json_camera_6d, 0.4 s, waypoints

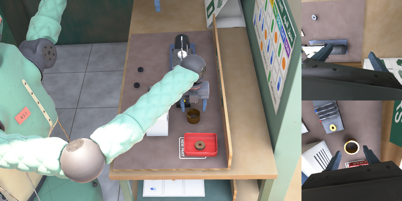R 163 28 1384, 9 68 73, 99 -2 -10, 68. L 50 -442 1617, 9 68 73, 31 -72 63, 110. Camera 1125, -9 -68 -73
{"right": {"position": [0.163, 0.028, 1.384], "rotation": [0.052, -0.735, 0.676, 0.994, -0.024, -0.103], "gripper": 0.068}, "left": {"position": [0.050, -0.442, 1.617], "rotation": [-0.947, -0.168, 0.273, 0.308, -0.717, 0.626], "gripper": 0.110}}

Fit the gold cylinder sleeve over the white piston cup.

{"right": {"position": [0.167, 0.053, 1.410], "rotation": [0.052, -0.735, 0.676, 0.994, -0.024, -0.103], "gripper": 0.068}, "left": {"position": [0.050, -0.443, 1.617], "rotation": [-0.947, -0.168, 0.274, 0.308, -0.717, 0.625], "gripper": 0.110}}
